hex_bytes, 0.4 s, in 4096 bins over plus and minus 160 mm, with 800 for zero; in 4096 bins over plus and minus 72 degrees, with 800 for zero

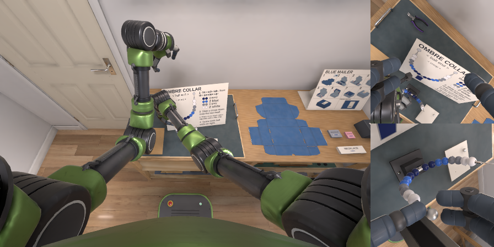R -45 787 438, 56 81 -14, 79 -58 -20, 12, tips 0 -15 129, 12 13 129, -12 15 131. L -89 441 564, -7 91 41, 82 -18 55, 72, tips 0 45 145, 12 -43 147, -12 -44 146. Base. Camera 1769, 0 87 50, 100 0 0

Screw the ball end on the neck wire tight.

8187BE7D5806B0E3AFE5A80080080080080C80B8008008008008008008008008006E7800800800800800800800800800800800800
